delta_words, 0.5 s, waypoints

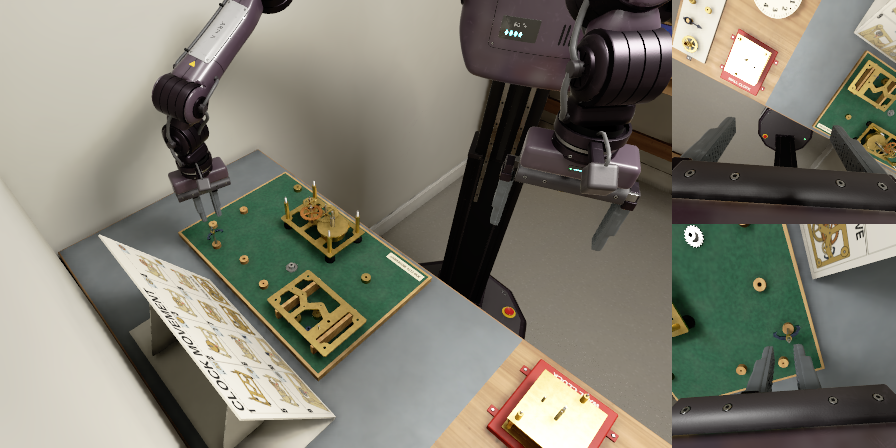R -289 685 713, 1 100 0, -87 0 -50, 22. L 256 404 390, 0 100 0, -92 0 38, 110. Base. Camera 811, -1 71 70, 100 2 0

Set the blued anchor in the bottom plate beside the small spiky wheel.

R left 6 down 43 near 3 cw 1 L right 1 away 1 B500500500
